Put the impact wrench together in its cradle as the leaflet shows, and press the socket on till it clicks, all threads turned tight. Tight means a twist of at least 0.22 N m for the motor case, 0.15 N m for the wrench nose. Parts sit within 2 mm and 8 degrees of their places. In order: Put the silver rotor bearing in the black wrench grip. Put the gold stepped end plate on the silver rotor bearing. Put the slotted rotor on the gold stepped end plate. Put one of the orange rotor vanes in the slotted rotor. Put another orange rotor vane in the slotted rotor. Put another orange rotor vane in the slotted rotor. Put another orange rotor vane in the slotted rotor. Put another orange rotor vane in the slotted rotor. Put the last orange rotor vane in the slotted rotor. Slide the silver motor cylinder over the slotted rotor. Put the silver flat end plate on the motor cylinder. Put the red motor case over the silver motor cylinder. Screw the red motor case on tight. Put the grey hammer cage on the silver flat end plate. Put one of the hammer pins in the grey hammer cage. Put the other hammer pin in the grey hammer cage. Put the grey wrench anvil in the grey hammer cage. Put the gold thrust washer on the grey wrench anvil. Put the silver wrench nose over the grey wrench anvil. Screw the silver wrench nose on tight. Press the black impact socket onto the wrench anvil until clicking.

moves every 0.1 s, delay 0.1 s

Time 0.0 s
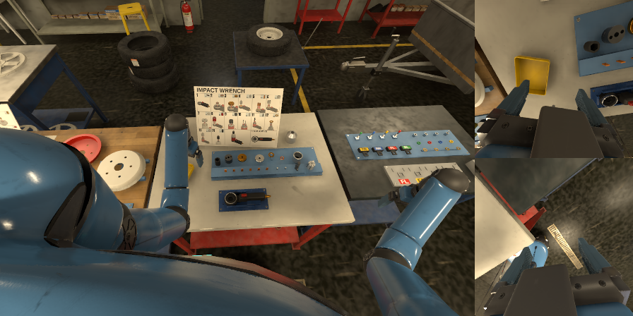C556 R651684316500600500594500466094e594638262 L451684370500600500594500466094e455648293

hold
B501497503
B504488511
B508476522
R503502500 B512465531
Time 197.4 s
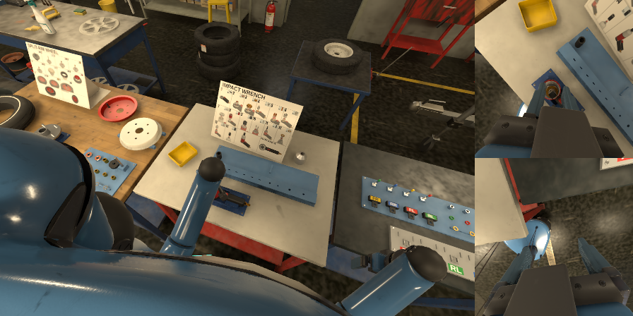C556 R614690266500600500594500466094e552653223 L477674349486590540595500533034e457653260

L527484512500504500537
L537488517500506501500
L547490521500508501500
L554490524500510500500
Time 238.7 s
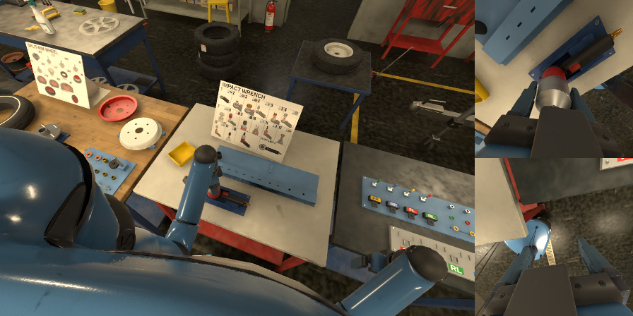C556 R614689266500600500594500466094e552653223 L478696346500600500543500410065e461653270

L501501500
hold
L502501501500500500490
L502501501500500500490
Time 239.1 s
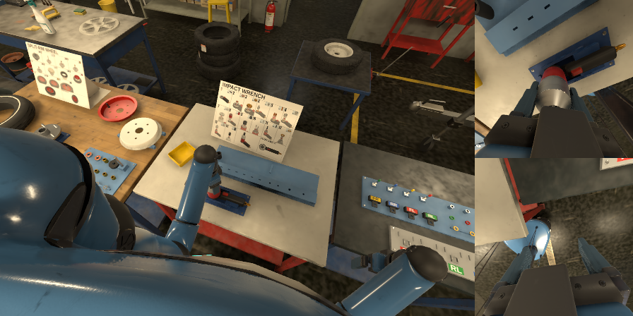C556 R614689266500600500594500466094e552653223 L478695346500600500552500415059e461653270

L502501501500500500490
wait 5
L501501501500521500500
L501501501500541500500
L502501501500547500500
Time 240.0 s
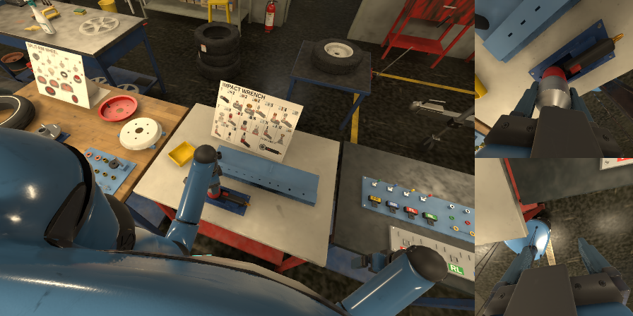C556 R614689266500600500594500466094e552653223 L478695346500600500532500405059e461653270

L502501501500547500500
L502501501500547500500
L502501500500546500500
L502501500500539500500
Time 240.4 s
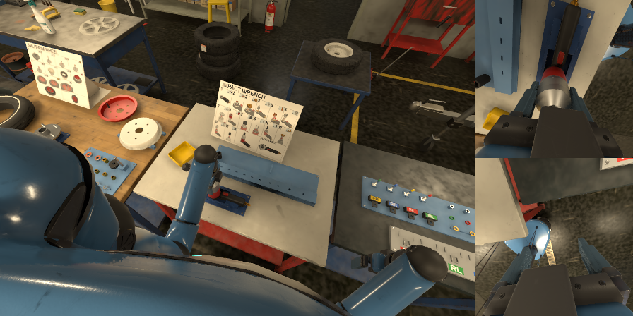C556 R614689266500600500594500466094e553653223 L478695346500600500462500408059e461653270

L502501501500530500500
L501501501500527500500
L501501500500527500500
L502501500500528500500
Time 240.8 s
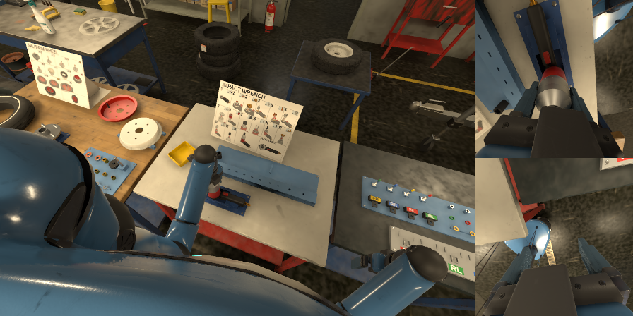C556 R614689266500600500594500466094e552653223 L478695346500600500425500434060e461653270

L502501500500526500500
L501501500500517500500
L501501501
hold
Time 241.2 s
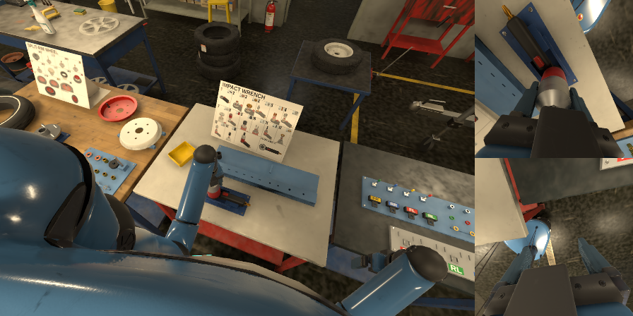C556 R614689266500600500594500466094e552653223 L478695346501600500409501458060e461653270

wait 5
L501502500500502500510
L501502500500502500507
hold
hold
hold
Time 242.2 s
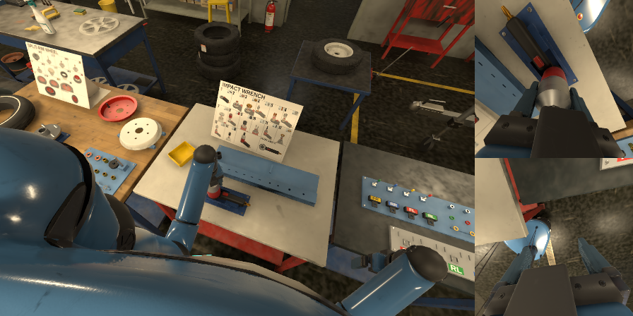C556 R614689266500600500594500466094e552653223 L478696346501600500409501459066e461653270

L501500501
L501500501
hold
hold
L502489501502500500500
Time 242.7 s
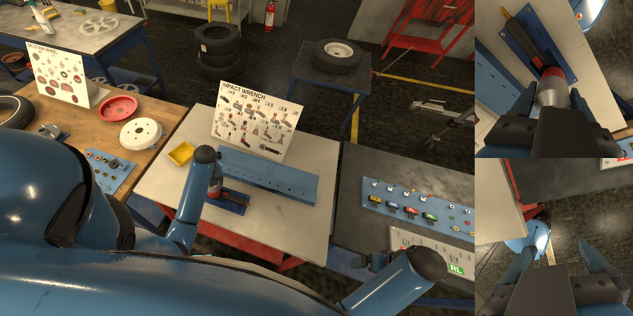C556 R614689266500600500594500466094e552653223 L477696346501600500409501460066e461653270

L501476501504500499500
L501469500506500499500
L502466500508500498500
L502465500509500498500
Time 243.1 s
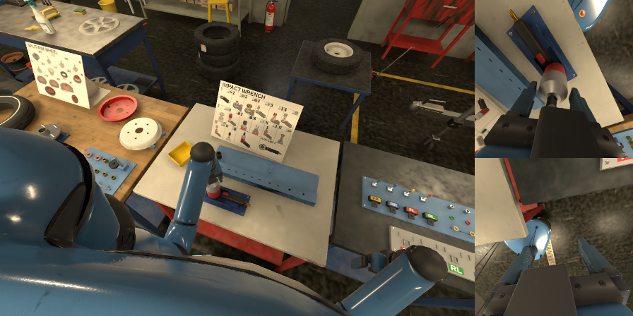C556 R614689266500600500594500466094e552653223 L477686346502600506409504460066e460653269

L501468502508500498477
L502476509507501500500
L503483517506502501500
L504490528504503503500
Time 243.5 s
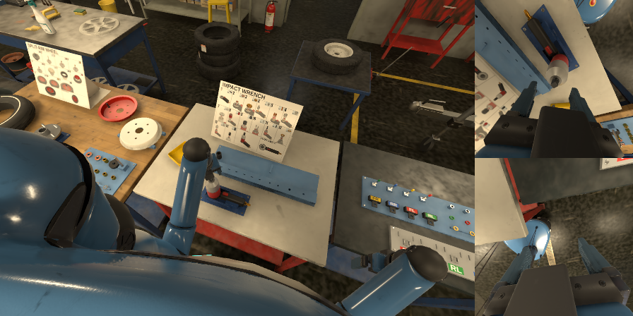C556 R614689266500600500594500466094e552653223 L477672347504598519408512461061e460653269

L504497539502504505500
L505512549502505507500
L505526556502507507500
L505536558502508506500
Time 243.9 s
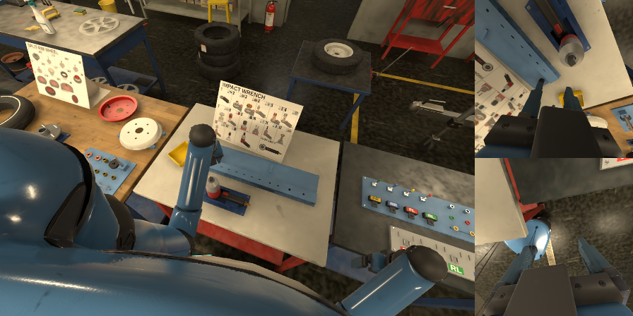C556 R614689266500600500594500466094e552653223 L479672363499597523406507467043e464652281

L505542557503507505500
L505548550506507504500
L504550542507506503500
L503540530506504502500
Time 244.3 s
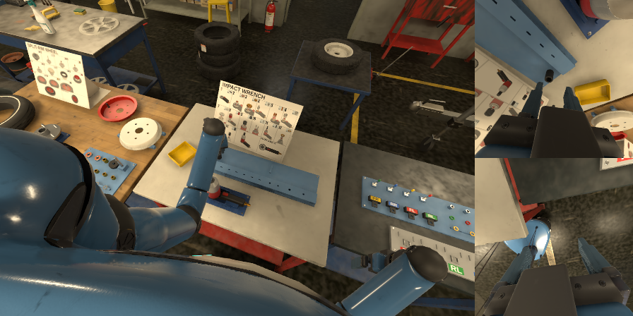C556 R614689266500600500594500466094e552653223 L480689387494596528402500479043e467648295

L502526520505503500500
L502515510
L502509503502500500500
L501505501
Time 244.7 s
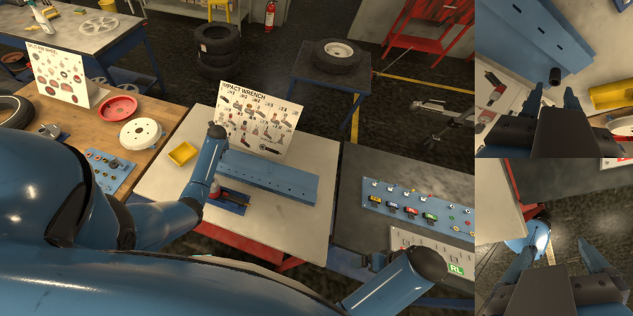C556 R614689266500600500594500466094e552653223 L481702397494594534401500483043e468646300

L501504500
hold
hold
hold
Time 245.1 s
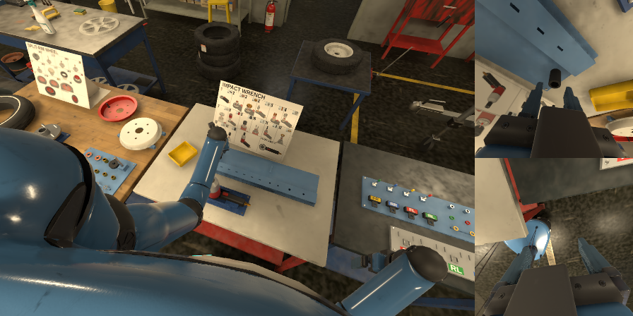C556 R614689266500600500594500466094e552653223 L481703397494594535401500483043e468646299

L501510500
L501518499
L501519500
L501515501
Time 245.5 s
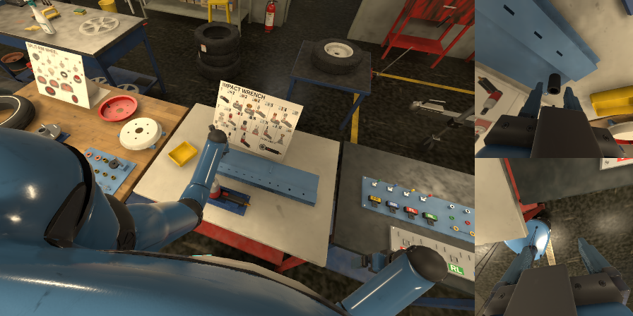C556 R614689266500600500594500466094e552653223 L481708397494594535401500483043e468646299

L501509501
hold
hold
L501501500500501500460
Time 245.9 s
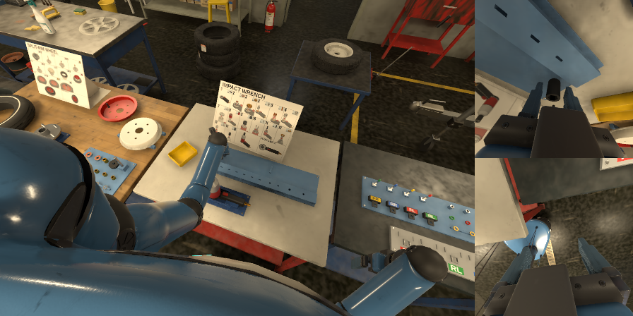C556 R614689266500600500594500466094e552653223 L481711397494594535401500483043e468646299

L501501500500501500460
L502501501500500500460
L502501501499500500462
hold
